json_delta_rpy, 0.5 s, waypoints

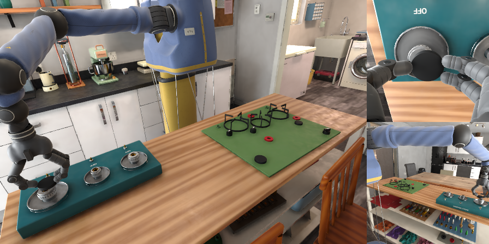R 589 -970 122, -1 -1 -100, 9 100 -1, 46, tips 0 -37 161, 15 31 161, -15 33 161. Base. Camera 1282 -838 584, -76 46 -47, 55 83 -7

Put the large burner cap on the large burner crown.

{"arm": {"position": {"x": -1.9, "y": -12.4, "z": -13.7}, "rotation": {"roll": -0.7, "pitch": 0.0, "yaw": 0.0}, "grip": 0.20, "thumb": {"thumb_x": 0.0, "thumb_y": 6.7, "thumb_z": -2.1}, "index": {"index_x": 0.0, "index_y": -4.3, "index_z": -2.0}, "middle": {"middle_x": 0.0, "middle_y": -5.2, "middle_z": -2.7}}}
